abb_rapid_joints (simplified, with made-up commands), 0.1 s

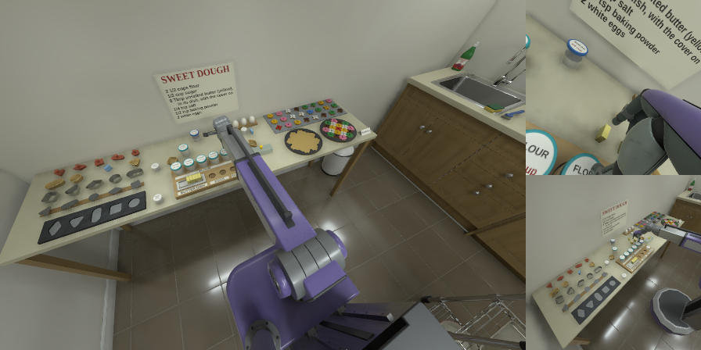R joints 0 87 162 -8 -52 14, 804 -2 109, 0 0 -100, 98 -19 -1, 36, tips 15 10 122, 15 85 123, 6 36 87, -8 31 78, -18 32 70. Torso joints 700. Base. Camera 22 138 811, 53 -27 -80, -45 -89 0
MoveAbsJ [-0.2,87.4,162.3,-8.3,-51.5,14.4], v10, fine, tool0;
g_MoveTo 35.7;
Set_thumb [15.2,9.8,122.4];
Set_index [15.3,84.9,122.8];
Set_middle [6.3,36.2,86.7];
Set_ring [-8.4,31.5,78.1];
Set_little [-18.3,31.8,70.4];
Set_torso [699.7];
Set_base [0.0,0.0,0.0];

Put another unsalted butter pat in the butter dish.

MoveAbsJ [3.9,87.4,190.2,-6.8,-50.9,11.4], v1500, fine, tool0;
g_MoveTo 35.4;
Set_thumb [15.0,9.1,122.4];
Set_index [14.8,84.7,123.1];
Set_middle [6.2,36.4,86.4];
Set_ring [-8.4,31.4,77.7];
Set_little [-17.9,32.2,70.4];
Set_base [0.0,-0.3,0.0];
